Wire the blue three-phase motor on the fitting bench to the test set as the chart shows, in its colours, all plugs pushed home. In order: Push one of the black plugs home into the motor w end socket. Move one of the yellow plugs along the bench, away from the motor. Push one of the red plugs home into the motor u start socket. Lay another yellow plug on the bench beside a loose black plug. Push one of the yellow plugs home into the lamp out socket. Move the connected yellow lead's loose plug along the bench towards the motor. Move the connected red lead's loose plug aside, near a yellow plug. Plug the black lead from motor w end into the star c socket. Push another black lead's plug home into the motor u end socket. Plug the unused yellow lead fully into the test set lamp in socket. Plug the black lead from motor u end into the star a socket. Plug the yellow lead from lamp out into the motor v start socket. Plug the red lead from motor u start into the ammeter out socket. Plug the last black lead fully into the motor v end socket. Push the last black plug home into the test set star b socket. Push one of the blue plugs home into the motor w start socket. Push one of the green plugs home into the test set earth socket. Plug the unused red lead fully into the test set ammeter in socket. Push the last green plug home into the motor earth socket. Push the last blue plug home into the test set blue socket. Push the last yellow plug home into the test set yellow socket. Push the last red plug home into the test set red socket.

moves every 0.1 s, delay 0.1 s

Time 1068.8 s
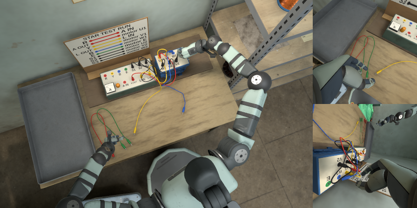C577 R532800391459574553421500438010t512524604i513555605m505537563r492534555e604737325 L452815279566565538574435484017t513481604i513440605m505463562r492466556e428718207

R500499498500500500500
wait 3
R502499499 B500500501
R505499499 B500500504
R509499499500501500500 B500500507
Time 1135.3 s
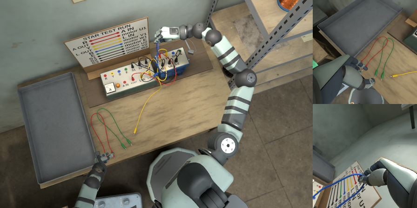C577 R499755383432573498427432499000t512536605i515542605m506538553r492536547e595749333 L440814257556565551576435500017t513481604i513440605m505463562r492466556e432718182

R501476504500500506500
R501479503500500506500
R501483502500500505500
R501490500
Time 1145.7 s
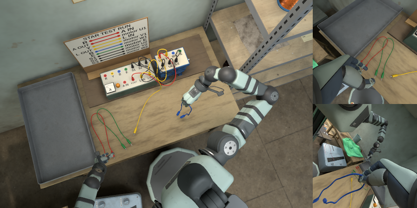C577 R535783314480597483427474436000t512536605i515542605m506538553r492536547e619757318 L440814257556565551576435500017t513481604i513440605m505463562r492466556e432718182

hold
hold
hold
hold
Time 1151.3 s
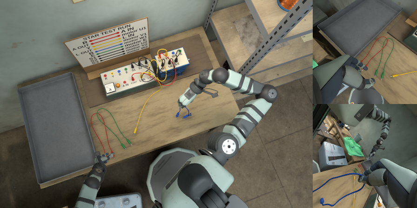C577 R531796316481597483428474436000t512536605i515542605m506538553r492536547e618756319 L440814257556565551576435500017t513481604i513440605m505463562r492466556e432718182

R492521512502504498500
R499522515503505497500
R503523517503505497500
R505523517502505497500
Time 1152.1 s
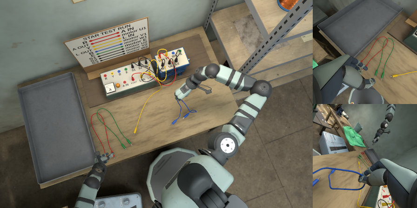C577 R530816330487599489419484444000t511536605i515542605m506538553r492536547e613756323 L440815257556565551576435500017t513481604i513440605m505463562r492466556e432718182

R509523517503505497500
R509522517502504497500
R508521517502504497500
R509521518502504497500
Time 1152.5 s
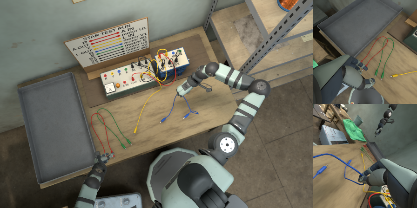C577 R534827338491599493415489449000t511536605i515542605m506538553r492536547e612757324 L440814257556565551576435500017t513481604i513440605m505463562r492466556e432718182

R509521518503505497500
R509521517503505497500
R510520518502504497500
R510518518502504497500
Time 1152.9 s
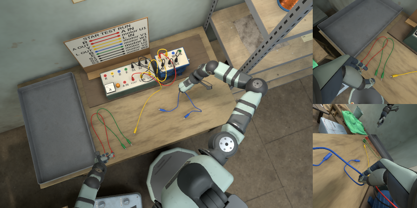C577 R539836347496600497411495455000t511536605i515542605m506538553r492536547e609758326 L440814257556565551576435500017t513481604i513440605m505463562r492466556e432718182

R508515517502504498500
R507512515502503498500
R505508512502502498500
R503504506
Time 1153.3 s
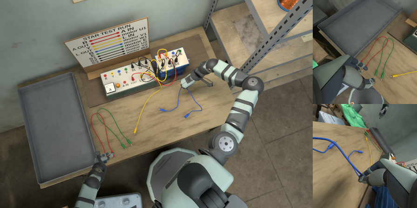C577 R542843355500600499409499459000t511536605i515542605m506538553r492536547e606758328 L440814257556565551576435500017t513481604i513440605m505463562r492466556e432718182

hold
hold
hold
hold
R504502505501500501500
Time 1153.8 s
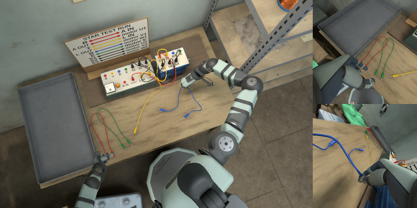C577 R543844356500600500408500460000t511536605i515542605m506538553r492536547e605759329 L440814257556565551576435500017t513481604i513440605m505463562r492466556e432718182

R509506512502499501500
R512510516502498501500
R514513518503497501500
R514514518503497501500
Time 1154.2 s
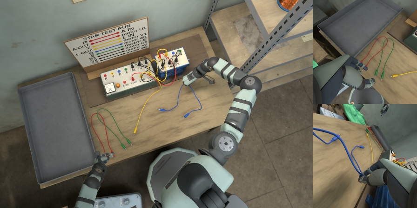C577 R546847361499600502409500458000t511536605i515542605m506538553r492536547e603759330 L440814257556565551576435500017t513481604i513440605m505463562r492466556e432718182

R513515518503497502500
R512515516503498502500
R511515514503498501500
R508513511503498501500
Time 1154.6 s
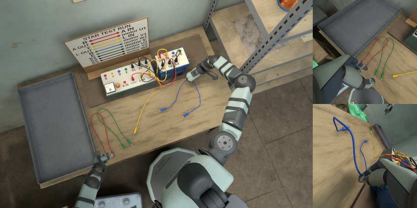C577 R552854369496600506411499454000t511536605i515542605m506538553r492536547e598762332 L440815257556565551576435500017t513481604i513440605m505463562r492466556e432718182

R505510508i502485494
R503505504501499500500t502507498i500495498m500500502r500499501
R502501500501500500500t501487500i498513501m500500505r500498505
Rt501474500i498525501m500499508r500498507
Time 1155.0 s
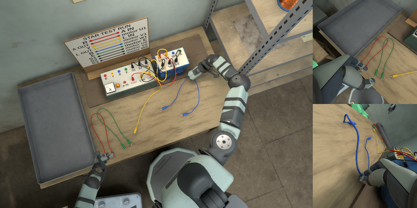C577 R555858374495600509412500452000t511536605i515542605m506538553r492536547e594765333 L440814257556565551576435500017t513481604i513440605m505463562r492466556e432718182

Rt502474499i499527499r500500506
Rm500499504r500500504
Rt500493499i500508499m500500502
Ri500502500
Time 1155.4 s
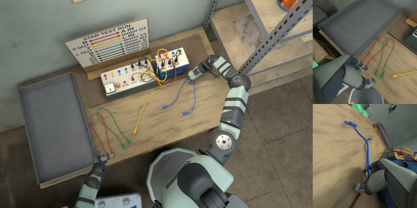C577 R555858373495599509412500452028t513511605i513568605m506537561r492534554e594765333 L440814257556565551576435500017t513481604i513440605m505463562r492466556e432718182

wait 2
Rt500499500
R498499498t500496500i500504500
R495498497t500499500i500501500
R494497496t500496500i500504500e500503500
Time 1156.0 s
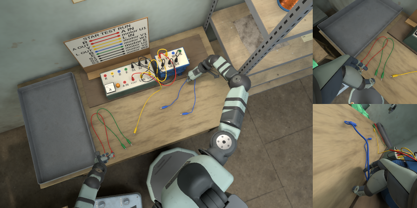C577 R554858373495599509412500453033t513508604i513571605m506537562r492534555e594765333 L440814257556565551576435500017t513481604i513440605m505463562r492466556e432718182

R495495496t500494500i500506500
R497492495t500493500
R497487496t500499500i499500500
R497482497t501500500i500499500
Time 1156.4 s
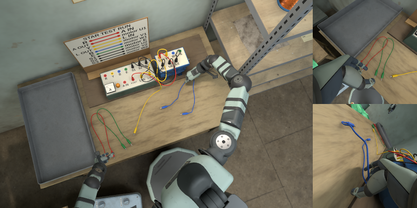C577 R552857372495599509412500453042t512502604i513577605m506537562r492534555e596764333 L440814257556565551576435500017t513481604i513440605m505463562r492466556e432718182

R498480497t500501500
R499487497i500501500
R500495498
hold
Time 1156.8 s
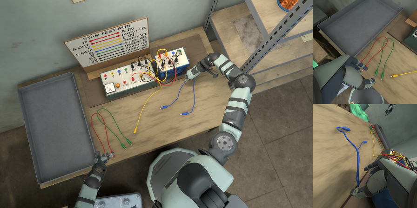C577 R551850371495599509412500453041t513502604i513576605m506537562r492534555e598761332 L440814257556565551576435500017t513481604i513440605m505463562r492466556e432718182

hold
hold
hold
R500492499500503501500
R499484499500508502500t500501500i500498500
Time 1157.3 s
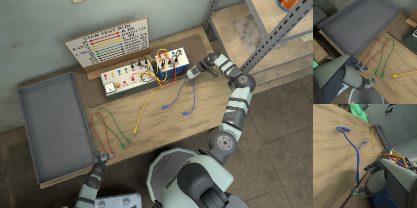C577 R551850371495599509412500453042t513502604i512576605m506537562r492534555e598761332 L440815257556565551576435500017t513481604i513440605m505463562r492466556e432718182

R498476498499512502500t500505500i500495500
R498470498499515503500t500508500i500492500
R495468498499517504500t500511500i500490500
R493468498498518504500t500510500i500489500
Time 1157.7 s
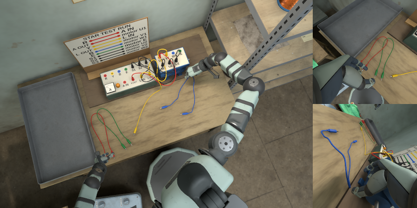C577 R550839372493599509404496471033t513508604i512570605m506537562r492534555e607759327 L440814257556565551576435500017t513481604i513440605m505463562r492466556e432718182

R491469498498517503500t500509500i500489500
R490470498499517503500t500508500i500495500
R488470498499517504500t500507500i500495500
R487471497499517504500t500503500
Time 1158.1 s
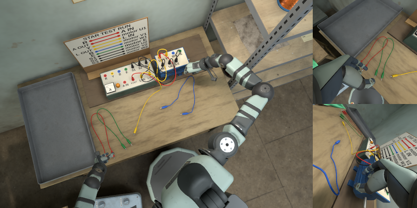C577 R546826371490599509400490498017t513519605i512560605m506537562r492534555e616758321 L440815257556565551576435500017t513481604i513440605m505463562r492466556e432718182

R485473496498517504500t500499500i500498500
R482474497498517504500t500504499i501494499r500500499
R479476497499516503500t500501500i500499500r500499500
R477479496499516503500t500503499i500497499r500499500
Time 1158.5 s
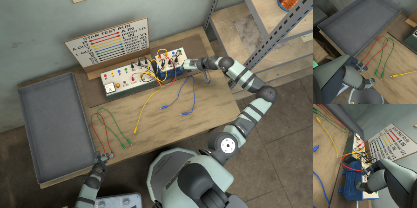C577 R538814371487599510404485524012t513522604i513555605m506537562r492534555e619758318 L440814257556565551576435500017t513481604i513440605m505463562r492466556e432718182

R474484496499517504500t500500501i500502500r500500501
R472490496499517504500i500501500
R474499496499516503500
R478507497499514503500
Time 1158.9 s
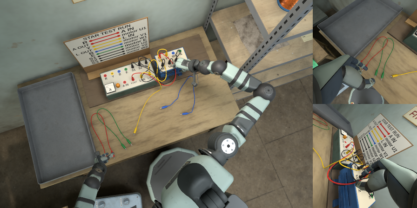C577 R527809370485598512414481548012t513522605i513556605m506537562r492534556e617757320 L440814257556565551576435500017t513481604i513440605m505463562r492466556e432718182

R486511497499510502500t500500499
R493511498499506502500
R498507498500503501500
hold
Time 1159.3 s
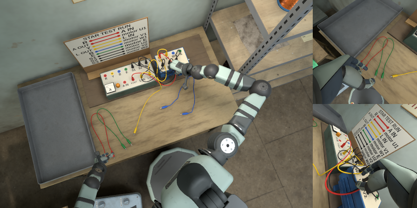C577 R521814369483598512422479559011t513522604i513556605m506537562r492534556e612757323 L440815257556565551576435500017t513481604i513440605m505463562r492466556e432718182

R501500499
R501500499500500500500
R500499499
hold
hold
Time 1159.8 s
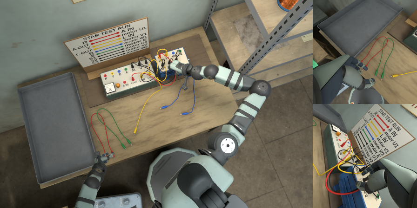C577 R521814369484598513422479560012t513522604i513556605m506537562r492534556e612757324 L440814257556565551576435500017t513481604i513440605m505463562r492466556e432718182

hold
R500503499
R499507500t500504499i500496499r500500499
R498511501t500500501i500500501
R498514501t500502500i500499500
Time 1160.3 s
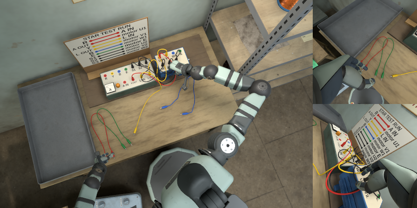C577 R521815369484598513422479560011t513523604i513555605m506537562r492534556e612757324 L440814257556565551576435500017t513481604i513440605m505463562r492466556e432718182

R498514501t501507499i501494499m500500498r500500499
R498512501t500500501i499500500m499500500r500500501
R498509500t500498500i500502500m500500501r500500501
R499506500i499504501
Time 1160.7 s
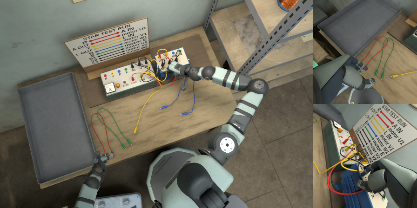C577 R520822371484598513422479560004t513527604i513552605m505537561r492534555e610757325 L440815257556565551576435500017t513481604i513440605m505463562r492466556e432718182

R500503499
hold
hold
Rt500501500i500499500
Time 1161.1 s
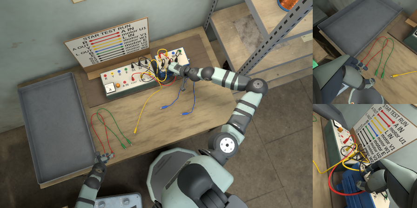C577 R519823371483598513422479559009t513523604i513554605m506537563r492534556e609757326 L440814257556565551576435500017t513481604i513440605m505463562r492466556e432718182

Rt500504500i501496500
hold
Rt500504500i501496500
Rt500503500i500495500
Rt500503500i500496500
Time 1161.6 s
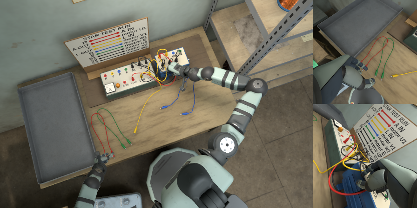C577 R519824371484598513422479559004t513527604i514550605m506537563r492534556e609757326 L440815257556565551576435500017t513481604i513440605m505463562r492466556e432718182

Rt500503500i500495500
Rt500503501i501495500
Rt500503501i501495500
Rt500504500
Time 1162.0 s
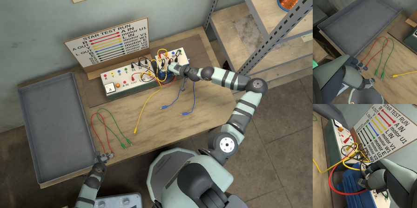C577 R519824371484598513422479559000t513530604i514545606m506537563r492534556e609757326 L440814257556565551576435500017t513481604i513440605m505463562r492466556e432718182

Rt500506500i501496499
Rt499506500i500496499
Rt499506500
Rt500507499i500498499
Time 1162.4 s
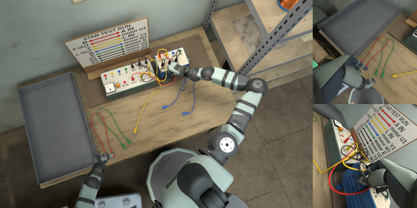C577 R519824371484598513422479559000t512534605i514542605m506537563r492534556e609757326 L440814257556565551576435500017t513481604i513440605m505463562r492466556e432718182

Rt501510496i501492497m500500499r500500499
Rt502516494i503485494m500500497r500500497
R500497499t502518493i503483492
R500493498m500500497
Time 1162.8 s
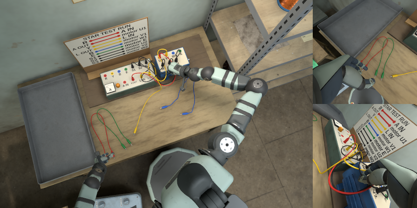C577 R519824371484598513422479559000t511536605i514543605m506537562r492534555e609757326 L440814257556565551576435500017t513481604i513440605m505463562r492466556e432718182

R500491495m500500497r500500498
R499491492r500500498
R499492491m500500497r500500498
R499494491i502484493r500500498
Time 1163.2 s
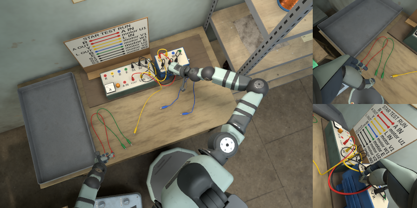C577 R519821369484598513422479559000t510536605i515542605m506537558r492534552e610757325 L440814257556565551576435500017t513481604i513440605m505463562r492466556e432718182

R499497492m500500497r500500498
R499498496r500500498
Rt504517494m500500498r500501498
Rm500501498
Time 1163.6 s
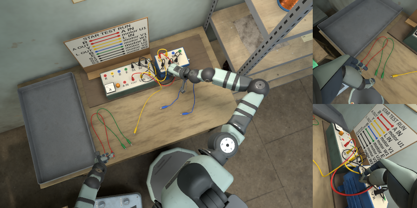C577 R519819367484598513422479560000t510537605i515542605m506537555r492534549e610757325 L440814257556565551576435500017t513481604i513440605m505463562r492466556e432718182

Rr500501499
Rr500501499
hold
Rr500501499
hold
R499499495501498501500
R497498490502495503500
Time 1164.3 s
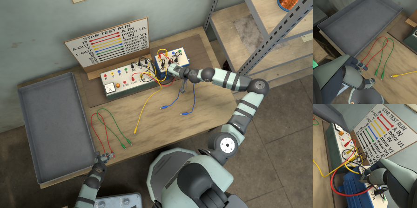C577 R518819367483598513422479559000t510537605i515542605m506538553r492536547e610757325 L440814257556565551576435500017t513481604i513440605m505463562r492466556e432718182

R496497486503493505500
R495496484503491506500
R493496483503490506500
R494497484503491506500
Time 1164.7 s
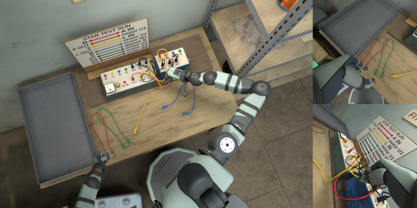C577 R516818361475596514418471549000t510537605i515542605m506538553r492536547e613758323 L440814257556565551576435500017t513481604i513440605m505463562r492466556e432718182

R494497485503492505500
R495497487503493504500
R497498490502495503500
R500499495501498502500
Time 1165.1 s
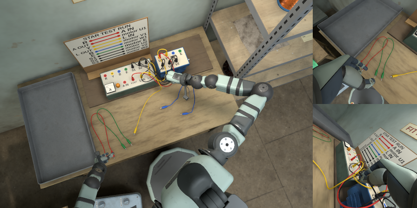C577 R513817356467593515415464538000t510537605i515542605m506538553r492536547e615759321 L440814257556565551576435500017t513481604i513440605m505463562r492466556e432718182

hold
R500499499
hold
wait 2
R496500496501498503500
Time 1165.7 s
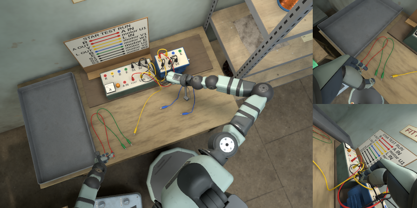C577 R513817356465593515415462537000t510537605i515542605m506538553r492536547e615759321 L440815257556565551576435500017t513481604i513440605m505463562r492466556e432718182

R493502494502496505500
R492504494502495506500
R492503494502496506500
R495502495502498504500t504508497i501493497m500500501r500499502
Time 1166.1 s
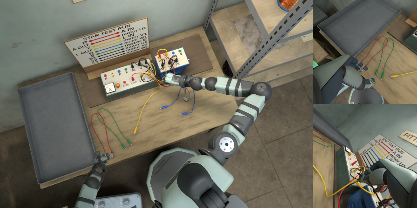C577 R510819354458589515416455531000t510537605i515542605m506538553r492536547e614759322 L440814257556565551576435500017t513481604i513440605m505463562r492466556e432718182

Rt503491500i499509500m500500504r500498505
Rt503481500i498521501m500499505r500499505
Rt502478500i498523500m500498507r500499505
Rt500484499i498515500m500498504r500499505
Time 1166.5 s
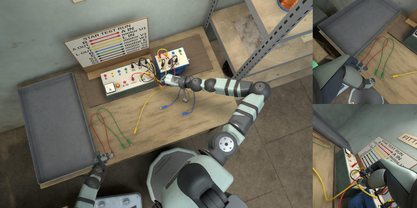C577 R509819353456588516417453530008t513526605i513554606m506537557r492534552e613759323 L440814257556565551576435500017t513481604i513440605m505463562r492466556e432718182

Rm500500504
Ri500501500r500500502
hold
hold
R500498499i500501500
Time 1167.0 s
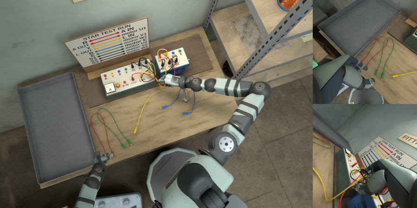C577 R509819353456588516417453530024t512514604i513564606m506537562r492534556e614759323 L440814257556565551576435500017t513481604i513440605m505463562r492466556e432718182

R498494500t500497500i500504500
R497490500
R498485499
R501481498t500501500i500498500
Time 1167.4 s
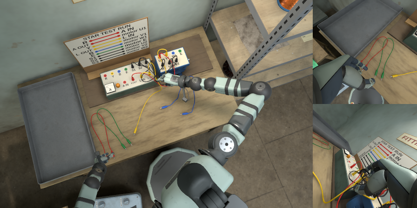C577 R508816354456588516417453530027t512512604i512567606m506537562r492534556e613759323 L440815257556565551576435500017t513481604i513440605m505463562r492466556e432718182

R504478497i500498500
R507477496
R506485497
R502495498
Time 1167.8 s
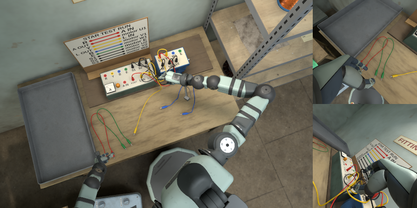C577 R510807353456588516417453530026t512513604i512566606m506537562r492534556e617759319 L440814257556565551576435500017t513481604i513440605m505463562r492466556e432718182

hold
hold
Ri500499499
hold
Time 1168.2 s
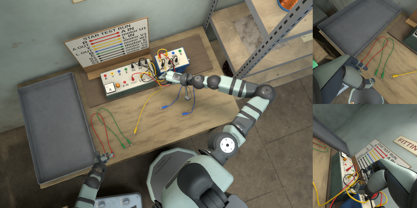C577 R510807353456588516417453530025t512513604i512565605m506537562r492534556e618759319 L440814257556565551576435500017t513481604i513440605m505463562r492466556e432718182

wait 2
R500502505t500496500i500504500
R499505511t500498500
R499506515t500495500i500506501
R500506517t500499500i500502501
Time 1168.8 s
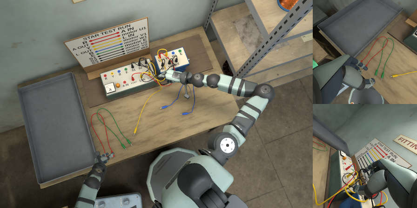C577 R510809356456588516417453530029t512511604i512568605m506537562r492534556e617759320 L440814257556565551576435500017t513481604i513440605m505463562r492466556e432718182

R500502515t500496500i500503500
R500496511t500493500i500505500
R500489508t500492500i500507500
R500484504
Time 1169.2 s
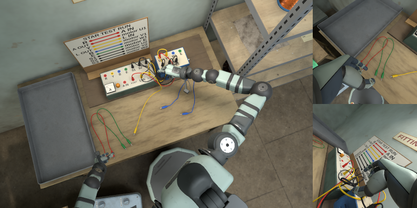C577 R509809363456588516417453530037t512506604i512574605m506537562r492534556e614758322 L440815257556565551576435500017t513481604i513440605m505463562r492466556e432718182

R500480501
R500480499
R501487499
hold
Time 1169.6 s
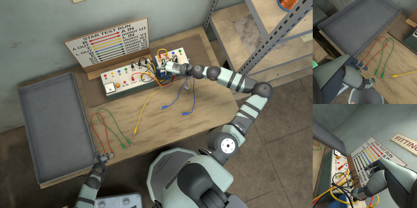C577 R509801364456588516417453530043t512502604i512577605m506537562r492534556e615758322 L440814257556565551576435500017t513481604i513440605m505463562r492466556e432718182

hold
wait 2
R501489496t500505500i500497500
R503480492499500500500t500508500i500494500
R507487482495504501500t500511500i500491500e509499493
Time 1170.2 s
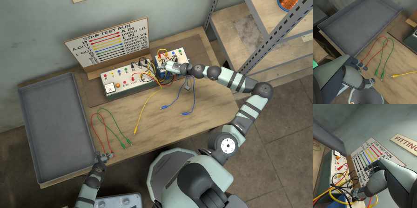C577 R510799364456588516417453530042t512502604i512577605m506537562r492534556e615758321 L440815257556565551576435500017t513481604i513440605m505463562r492466556e432718182

R510501472489508503500t500511500i500490500e514501488
R511514470486510504500t500510500i500489500e514502487
R511524473486510504500t501501500i501497500r500500499
R509530476486510503500t501506499i501492499m500500498r500500498
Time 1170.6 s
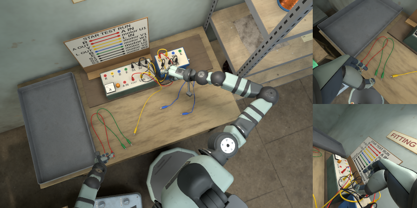C577 R513799354454588508422455545023t512515604i512565606m506537562r492534556e621758316 L440815257556565551576435500017t513481604i513440605m505463562r492466556e432718182

R508533478485510503500t500499500i500497500m499500500r499500500
R508533481485510504500t500503500r500500501
R508535482485510504500t500503500i500497500m500500501r500500501
R507536483486510504500t500500501i499500500
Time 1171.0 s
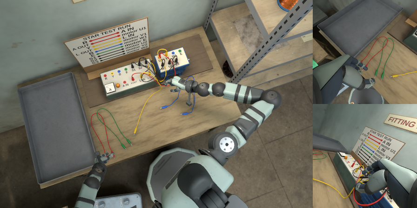C577 R517813344449586496433464565019t513517604i513560605m505537562r491534555e624759313 L440815257556565551576435500017t513481604i513440605m505463562r492466556e432718182

R505536485486510504500t500500501i500501500
R505536487486510503500i500501500
R505538488486510503500t500501500
R505539490486510503500
